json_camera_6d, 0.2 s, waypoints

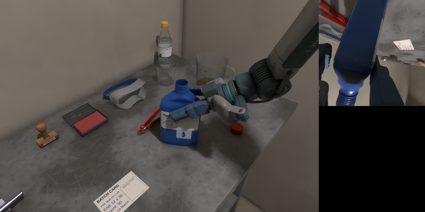R 45 24 618, -84 35 41, -12 62 -78, 90. Camera 548, -3 -77 -63
{"arm": {"position": [0.045, 0.024, 0.618], "rotation": [0.523, 0.705, 0.479, -0.121, 0.618, -0.777], "gripper": 0.090}}

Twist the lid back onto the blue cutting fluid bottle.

{"arm": {"position": [0.045, 0.024, 0.619], "rotation": [0.523, 0.705, 0.479, -0.121, 0.618, -0.777], "gripper": 0.090}}
